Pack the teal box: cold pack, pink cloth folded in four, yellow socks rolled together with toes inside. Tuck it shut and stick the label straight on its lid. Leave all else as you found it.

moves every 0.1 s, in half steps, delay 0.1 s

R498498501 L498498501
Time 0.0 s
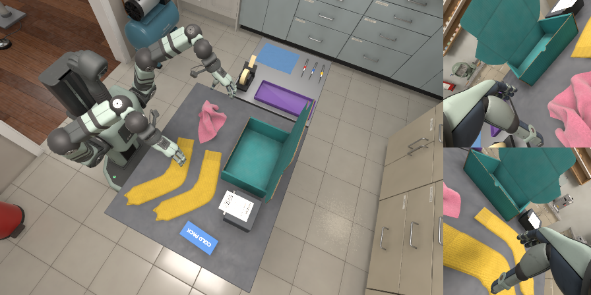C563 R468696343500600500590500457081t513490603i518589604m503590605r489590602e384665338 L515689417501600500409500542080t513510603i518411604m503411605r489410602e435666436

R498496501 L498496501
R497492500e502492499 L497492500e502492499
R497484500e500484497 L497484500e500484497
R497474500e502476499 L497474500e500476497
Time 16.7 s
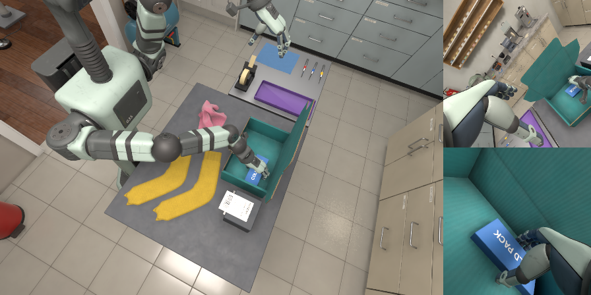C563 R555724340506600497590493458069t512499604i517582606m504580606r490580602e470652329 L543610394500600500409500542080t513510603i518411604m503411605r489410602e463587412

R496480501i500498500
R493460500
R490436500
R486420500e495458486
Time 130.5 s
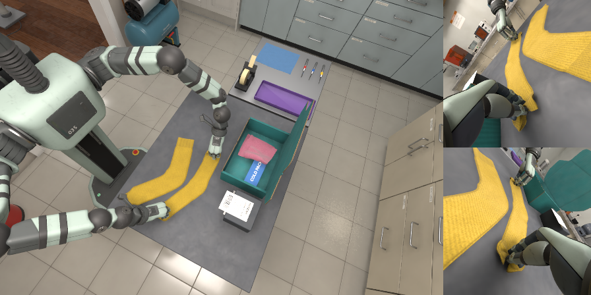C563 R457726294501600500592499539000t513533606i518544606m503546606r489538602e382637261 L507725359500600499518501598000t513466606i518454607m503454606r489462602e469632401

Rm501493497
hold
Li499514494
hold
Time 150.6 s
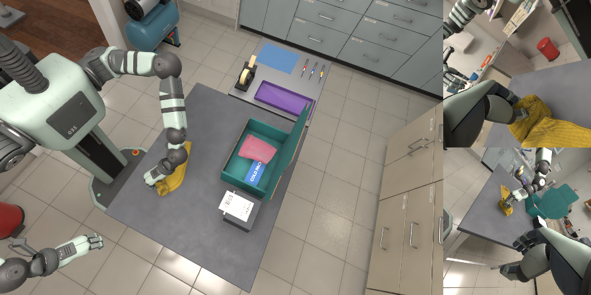C563 R413690261500600500582500558040t513513604i517566605m503565605r490566602e327634255 L450716322485599491586517548004t512471606i516454607m502456607r489462603e467632393

L529508521472488547500
L529516521471488545500
L527520518473490541500
L523520516476490536500
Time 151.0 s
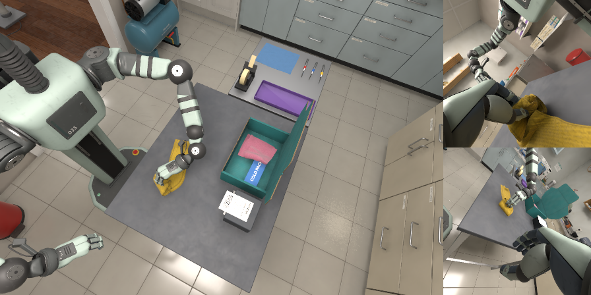C563 R413690261500600500582500558040t513513604i517566605m503565605r490566602e327634255 L455717325456584469570554547003t512470605i516453607m502455607r489462603e474652407

L512514511484494523500
hold
hold
hold
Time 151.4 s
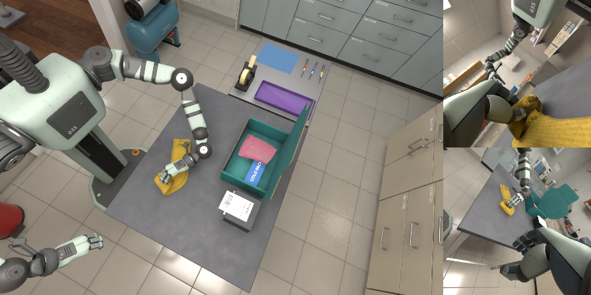C563 R413690261500600500582500558040t513513604i517566605m503565605r490566602e327634255 L458720327446574460560567544003t512470605i516453607m502455607r489462603e473666411

hold
hold
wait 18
Lt502484494i501510496m501504496r500496500
Lt501499498i502496500m501492499r499484502
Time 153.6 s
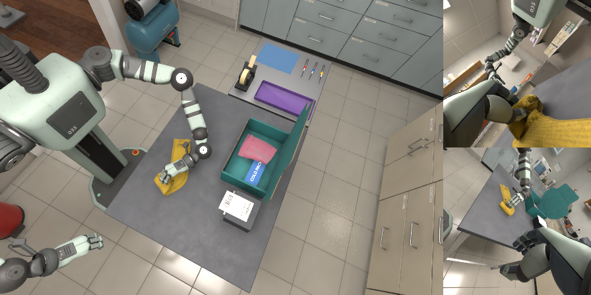C563 R412690261500600500582500558040t513513604i517566605m503565605r490566602e327634255 L457720327446574461560567544003t512470605i516453607m502455607r489461603e473666411

Lt501512499i501487499m501487499r499480500
Lt500516499i500486498m501484499r500484499
Lt500515500i500487498r502492499
Lt500507500i500494499m500494499r501493499
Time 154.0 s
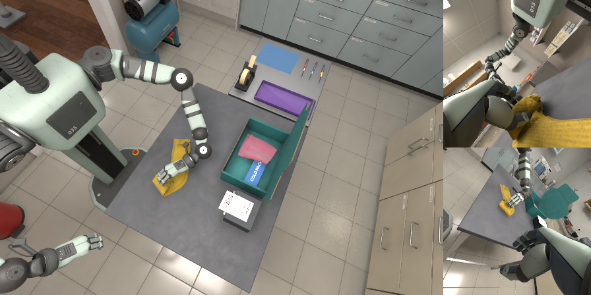C563 R412690261500600500582500558040t513513604i517566605m503565605r490566602e327634255 L457720327446574460560567544027t513480604i518440606m503440606r488442603e473666411

Li500499500
L500498503
L510496510r500499500
L521492519t500501500i500499500m500499500r500498500
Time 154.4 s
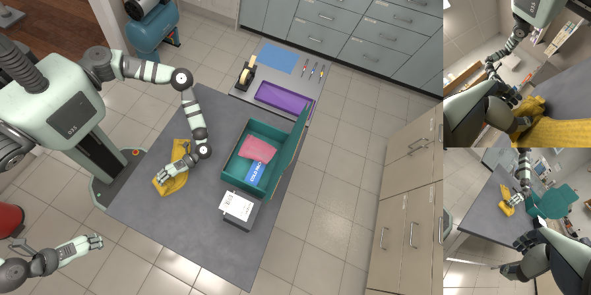C563 R412690261500600500582500558040t513513604i517566605m503565605r490566602e327634255 L457720327446574461560567544035t513484604i518437605m503437605r489437602e473666411

L530484525502500496500t500504500i500495500m500496500r500495500
L531476527508500490500t500508500i500492500m500492500r500492500
L519458516517500476500i500492500r500493500
L498442501527502462500i500495500e500382493
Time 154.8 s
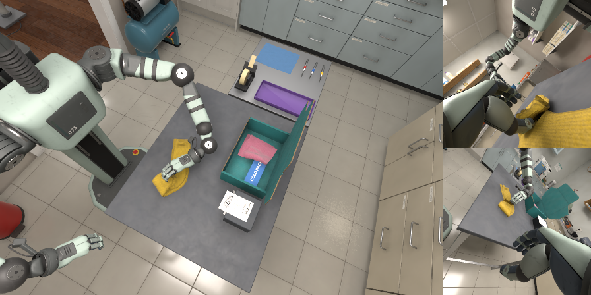C563 R413690261500600500582500558040t513513604i517566605m503565605r490566602e327634255 L464716332450579463563562547045t513489604i518432605m503431605r489431602e474662414

L480444489531504454500i500498500e487370475
L472460485533506453500
L471476484532508451500
L470488482532512451500
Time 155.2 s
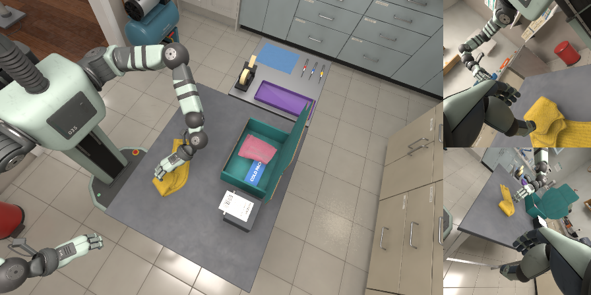C563 R412690261500600500582500558040t513513604i517566605m503565605r490566602e327634255 L461706329479597484580526554051t513492604i518428605m503429605r489428602e471636409

L469494483530512452500
L467496481530512452500
L469496483528512456500
L472496485522510462500
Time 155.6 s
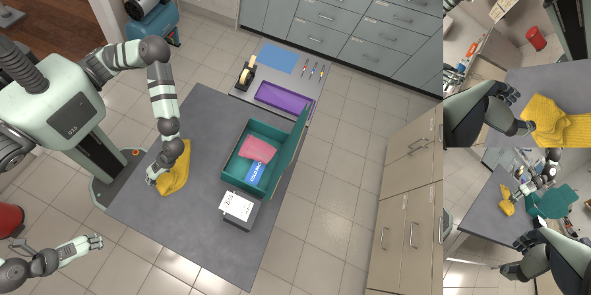C563 R413690261500600500582500558040t513513604i517566605m503565605r490566602e327634255 L456706326514599507586484548051t513492604i518428605m503429605r489428602e460618393

L485498493513506476500
hold
L501500504
hold
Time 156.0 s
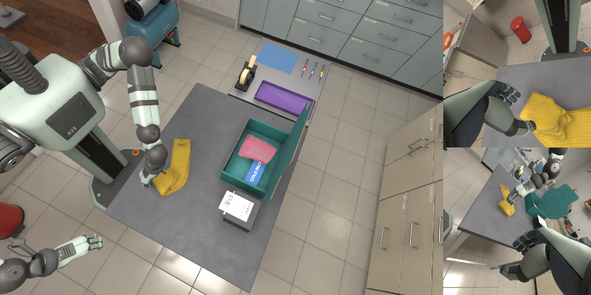C563 R412690260500600500582500558040t513513604i517566605m503565605r490566602e327634255 L453705324528595514585468543051t513492604i518428605m503429605r489428602e450611383

hold
hold
L507510510492488510500t500497500i500503500m500503500r500503500
L518524519485476520500t500496500i500502500m500501500r500504500
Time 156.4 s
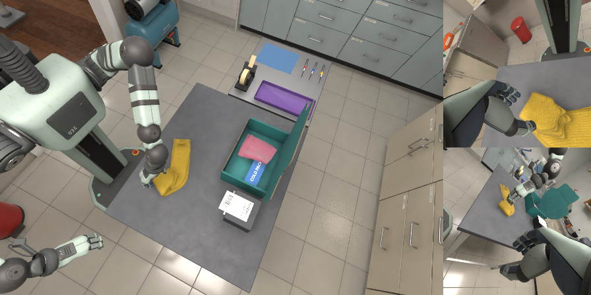C563 R412690260500600500582500558040t513513604i517566605m503565605r490566602e327634255 L453705324527595514585469544051t513492604i518428605m503429605r489428602e450612384

L530534528479468529500t500490500i500505500m500502500
L531538530477464531500t500499500i500502500m500502500e570564578
L526542526480466527500t500495500i500504500
L519544521483474521500t500503500i499500500
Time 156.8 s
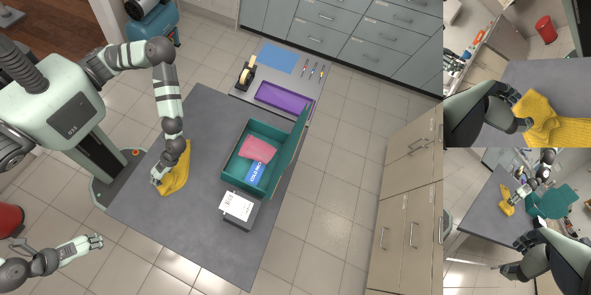C563 R413690261500600500582500558040t513513604i517566605m503565605r490566602e327634255 L459713329505600503575494566042t513487604i518433605m503431605r489432602e463621397

L510542510491486511500i500499500
L502536503t500501500i500501500m500501500r500502500
L497522500t500497500
Lt501491499i500505500m500502500r500506500
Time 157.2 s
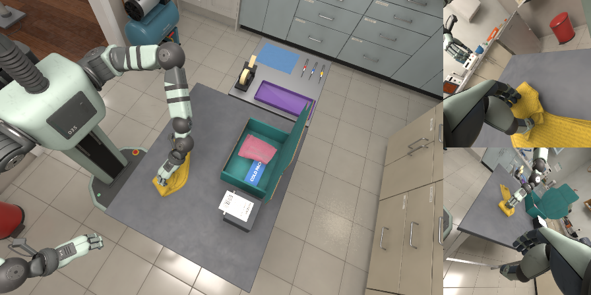C563 R412690261500600500582500558040t513513604i517566605m503565605r490566602e327634255 L461722330498600498569503572042t513488604i518433605m503433605r489433602e469631403

L497498500t501485498i500508499m500504500
L496498501t501483496i500510498m500505499r500505500
L494498499t501486497i500509498m500506499r500504500
L496498498498500501500t500491498i500507499m500506499r500505500
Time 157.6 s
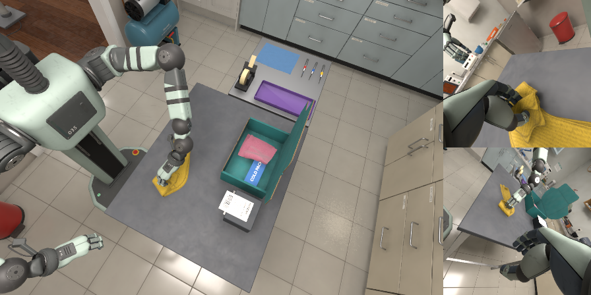C563 R412690261500600500582500558040t513513604i517566605m503565605r490566602e327634255 L460722330498600498569503572019t514472602i518443604m503437605r489439602e469631402

L497498500t500495499i500505500m500505500r500505500
L497498500t500496499i500504500m500505500r500505500
L496498501t500496499i500504499r500504500
L496500501t500496499i500504499m500504499r500504500
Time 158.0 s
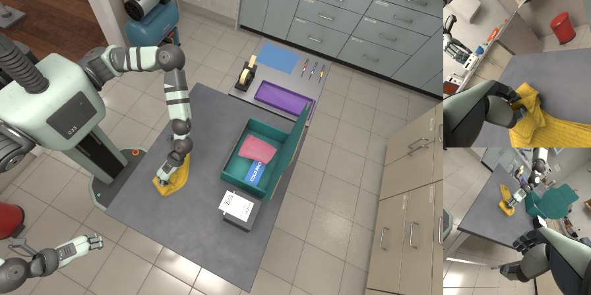C563 R412690261500600500582500558040t513513604i517566605m503565605r490566602e327634255 L459722329498600497569504572006t514465600i518449604m503444604r489445602e469631402

L496500501t500496499i500504499r500503500
L497500500t500496499m500503499r500503500
L497498500t500495499i500504499m500502500
L496498501i500505499m500502500r500502500
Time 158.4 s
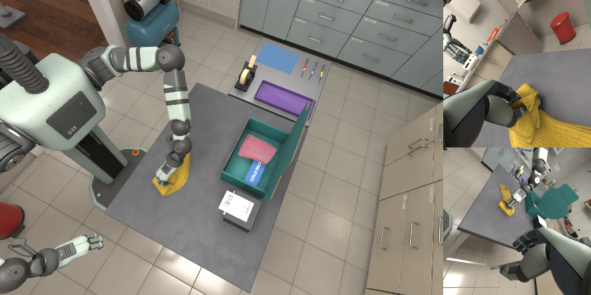C563 R412690261500600500582500558040t513513604i517566605m503565605r490566602e327634255 L459722329498600497569503572003t514464601i518450603m503447603r489448602e469631401

L496498501m500502500
L497498500t500494498i499506499m500503500r500502500
L497500500i499507498
Lt500493498r500502500
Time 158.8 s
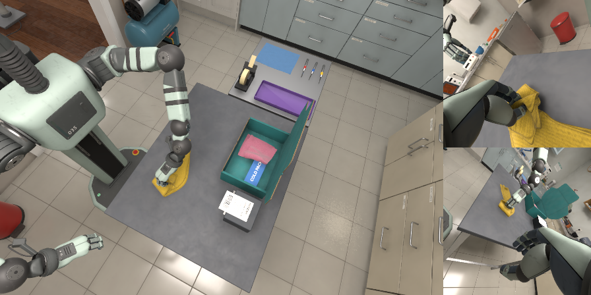C563 R412690261500600500582500558040t513513604i517566605m503565605r490566602e327634255 L458722328498600497569503572002t514464601i518450604m503448604r489450602e469631401

Li500507498m500503500
L500498503t500492497m500503499r500502500
Li500508498
Lt500491497i500509497m500503499r500502500
hold
L498496501i499509497
L494484499m501503499
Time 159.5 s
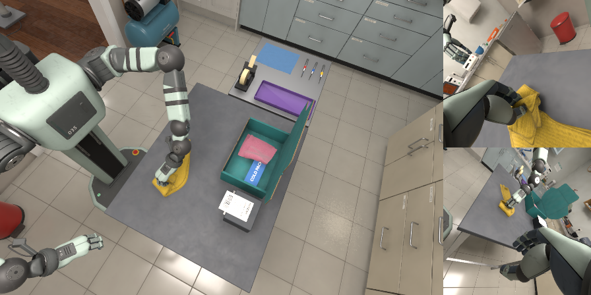C563 R412690261500600500582500558040t513513604i517566605m503565605r490566602e327634255 L458722328498600498569503572001t514464602i518450605m503450604r489453603e469631401

L489472495t500490496r500501500
L489464491
L488464489i500510497m500503499
L491478494
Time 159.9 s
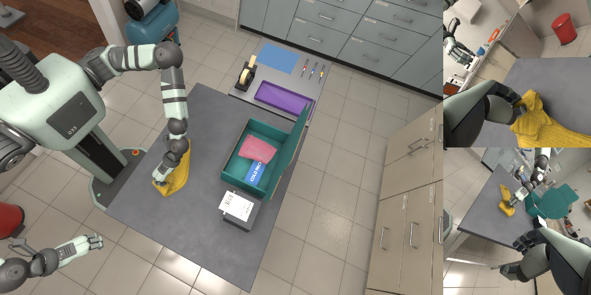C563 R412690261500600500582500558040t513513604i517566605m503565605r490566602e327634255 L456716326498600497569503572001t514464602i517450605m504450604r489454603e468628401

hold
Lm500504499r500501500
hold
Lt501489496
hold
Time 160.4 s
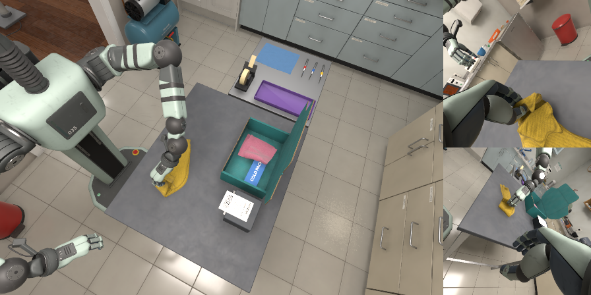C563 R412690261500600500582500558040t513513604i517566605m503565605r490566602e327634255 L456714325498600498569503572001t514464603i518450605m504451605r489455603e467627401

L501500504i499510496
Lt500488495r500501500
Li499511496m500504498
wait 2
L511504516490500510500
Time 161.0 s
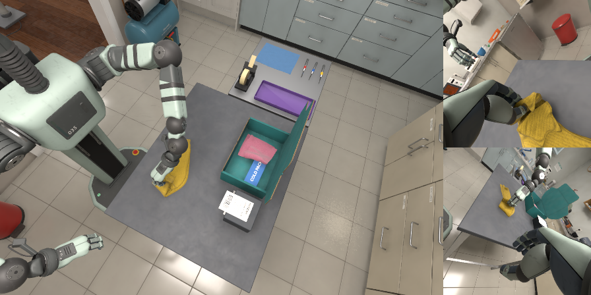C563 R412690261500600500582500558040t513513604i517566605m503565605r490566602e327634255 L456715326498600497569503572001t514464603i517450605m503451605r489456603e467627401

L526510530479502519500
L530522535474502526500
L523530530474502526500
L506530513479504519500
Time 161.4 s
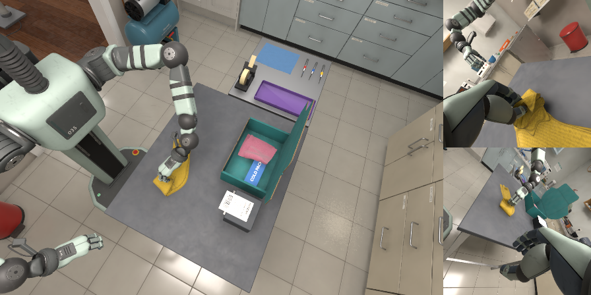C563 R413690261500600500582500558040t513513604i517566605m503565605r490566602e327634255 L460718330483597483568523570001t514464603i517450605m503451605r489456603e471635409

L489524495488506511500
L477514482493508505500
L469504477498510501500
L468498476500512500500
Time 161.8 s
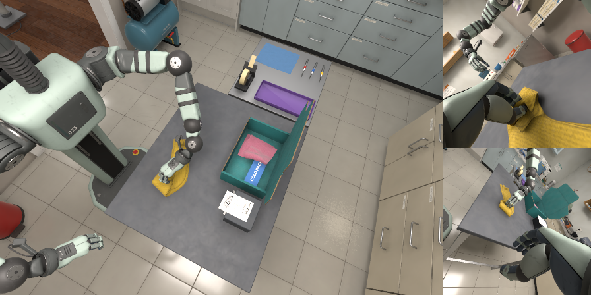C563 R412690261500600500582500558040t513513604i517566605m503565605r490566602e327634255 L458722328475594477569534564001t514464603i517450605m503451605r489456603e473644410

L468498476500512500500
L467500477500514500500
L465500478500514500500
L468498479500512500500
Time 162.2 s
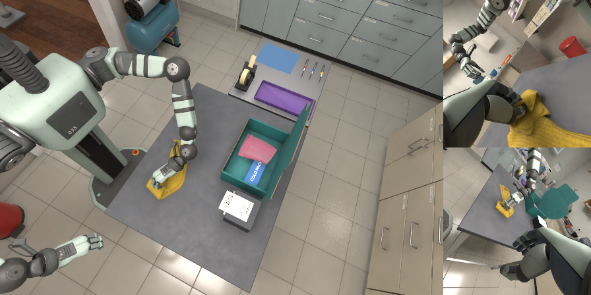C563 R413690261500600500582500558040t513513604i517566605m503565605r490566602e327634255 L451722323473594480575534557001t514464603i517450605m503451605r489456603e472645403

L472498481499510498500
L483498490499508498500e498512484
Le500510497
hold
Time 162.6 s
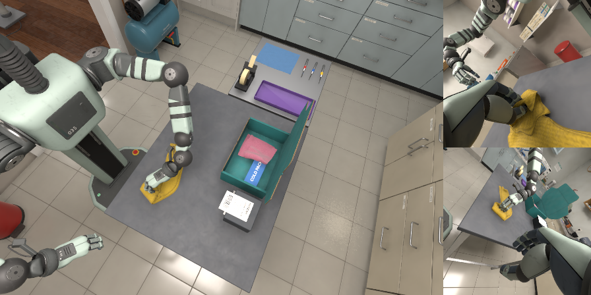C563 R412691260500600500582500558040t513513604i517566605m503565605r490566602e327634255 L446722319472594481579534552001t514464603i517450605m503451605r489456603e471645397

hold
hold
L490482492508496490500
L480466482515496480500
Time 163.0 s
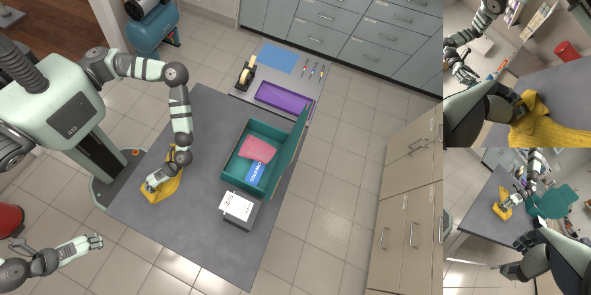C563 R413690261500600500582500558040t513513604i517566605m503565605r490566602e327634255 L446722320473594482579533552001t514464603i517450605m503451605r489456603e471646397

L469458470519498472500
L459462463520500469500
L451472454516502474500
L447486452510506483500
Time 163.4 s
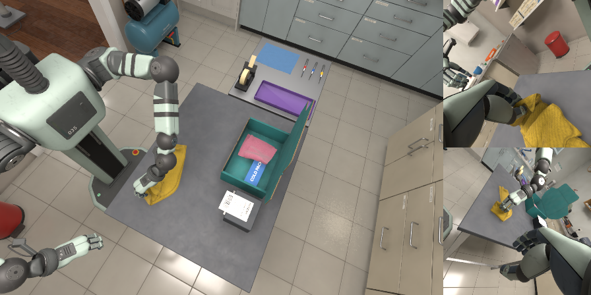C563 R412690260500600500582500558040t513513604i517566605m503565605r490566602e327634255 L440714313493600495582509556001t514464603i517450605m503451604r489456603e465632389

L450506460502504499500
L459522470490502514500
L482528488479500529500
L505526504473500541500
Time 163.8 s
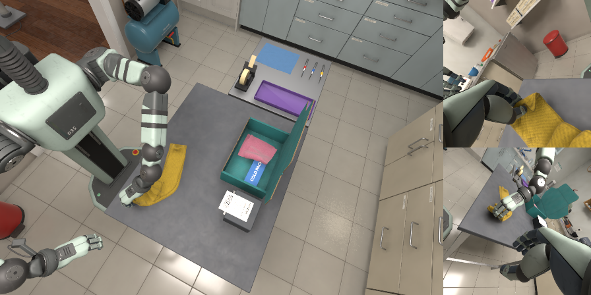C563 R412691260500600500582500558040t513513604i517566605m503565605r490566602e327634255 L430717304490599493584512554001t514464603i517450605m503451604r489456603e460633379

L520522515471500545500
L523520518471500545500
L521518517473500541500
L518518515476500536500
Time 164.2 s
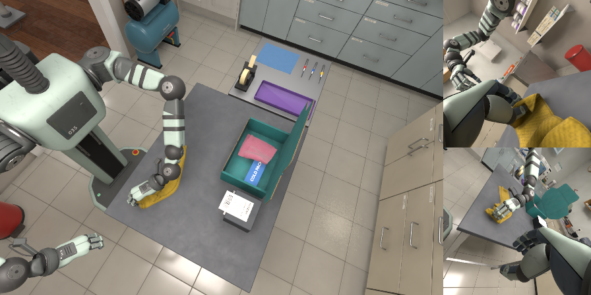C563 R413690261500600500582500558040t513513604i517566605m503565605r490566602e327634255 L433721306459588474574548548000t514464603i517450605m503451604r489456603e468652388

L510510510485500520500
L503502505
L498498501498500501500
hold
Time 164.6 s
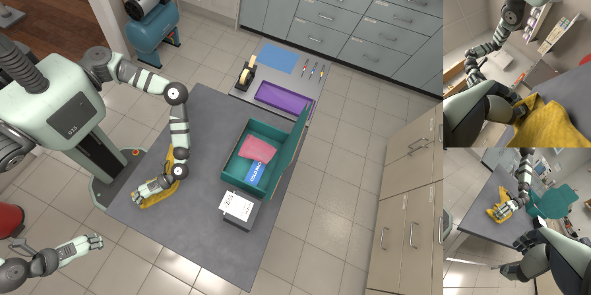C563 R412690261500600500582500558040t513513604i517566605m503565605r490566602e327634255 L435723307449579467567561543000t514464603i517450605m503451604r489456603e470664392

L500498503
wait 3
L500498503
hold
hold
Lt500491496i500509497m500502499r500499500
Lt500501499i500502499m500497500r500493500
Lt499513502i500493500m500491501r500490500
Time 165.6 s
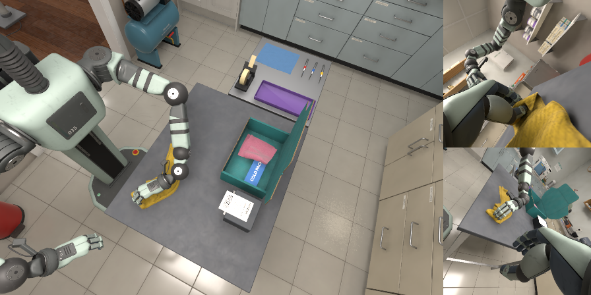C563 R412690261500600500582500558040t513513604i517566605m503565605r490566602e327634255 L435723307448579467566561543001t514464603i517450605m503451604r489456603e470665392

Lt499516502i500490500m500490501r500486500
Lt499515501i500490500r500491499
Lt500508500i500495500r500494499
Lt500503500
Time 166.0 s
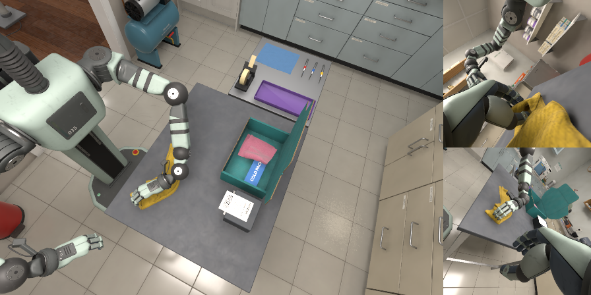C563 R412690261500600500582500558040t513513604i517566605m503565605r490566602e327634255 L435723307448579467566561543023t513478604i518442605m503442606r489442602e470665392

Lt500502500
L502492506502500499500t500504501i500498500m500498500r500497500
L506478508t500507501i500496500m500496500r500496500
L510458510508496487500
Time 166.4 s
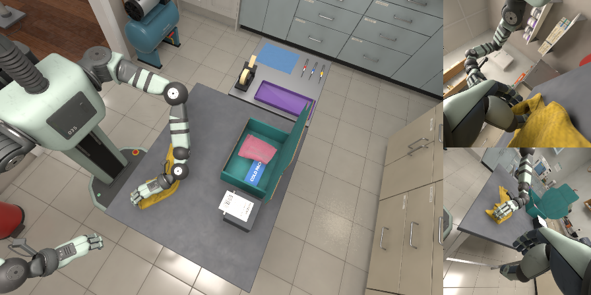C563 R412690260500600500582500558040t513513604i517566605m503565605r490566602e327634255 L435722307449579467567561543028t513481604i518440605m503440606r489440602e470664392

L512442514519490472500t500502500
L517442525530484459500e499376516
L526460540535482456500
L532476553536482457500
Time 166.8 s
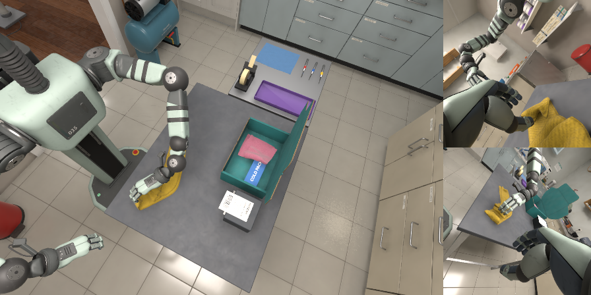C563 R413690260500600500582500558040t513513604i517566605m503565605r490566602e327634255 L439712310466591475573542554036t513485605i518436605m503437606r489436602e471645396

L538486561537480459500
L535492556534482464500
L527494545526486472500
L516496530518490480500
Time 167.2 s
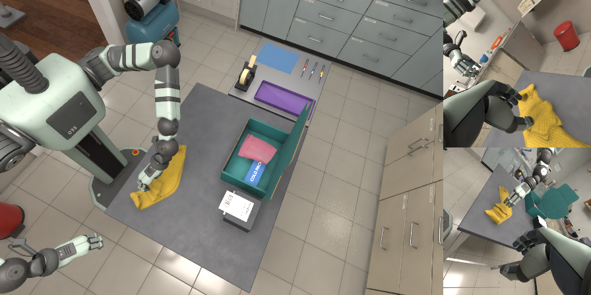C563 R412690261500600500582500558040t513513604i517566605m503565605r490566602e327634255 L447709322496600497571504571036t513485605i518436605m503437606r489436602e465624399

hold
L502498506
hold
L500498503
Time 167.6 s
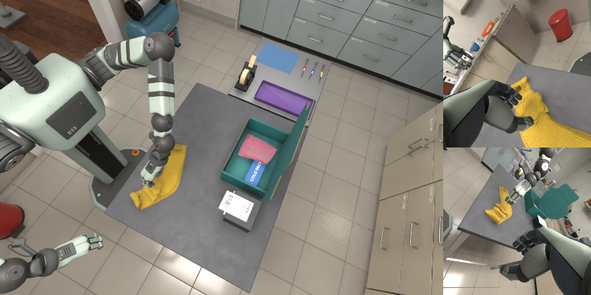C563 R412690260500600500582500558040t513513604i517566605m503565605r490566602e327634255 L450709326505600505567493574036t513485605i518436605m503437606r489436602e463619399

hold
hold
L496500501
L496500501
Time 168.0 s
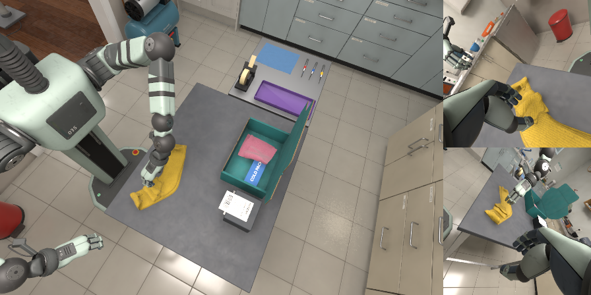C563 R412690261500600500582500558040t513513604i517566605m503565605r490566602e327634255 L450709326505600505567493574036t513485605i518436605m503437606r489436602e463619399

hold
hold
L497514495493502505500t500501500i500499500m500499500r500499500
L495530486486502512500
